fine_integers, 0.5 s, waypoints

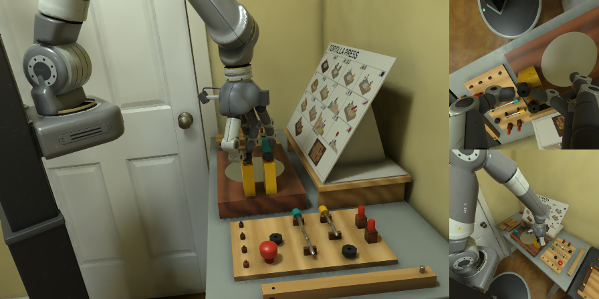R 346 -326 151, 0 0 -100, 89 46 0, 27, tips 0 -28 157, 30 97 175, 0 23 160, -30 97 175. Base. Camera -100 -926 461, 51 78 -36, 81 -58 -11
34639,-32590,15052,-16287,-26832,-15,2737,0,-2786,15724,3034,9706,17550,0,2281,16036,-3034,9720,17469,0,0,0

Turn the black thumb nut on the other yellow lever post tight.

34586,-32637,15014,-2268,-31306,5,2765,0,-2671,15770,3034,12314,15880,0,2413,16035,-3034,12391,15784,0,-2,-1
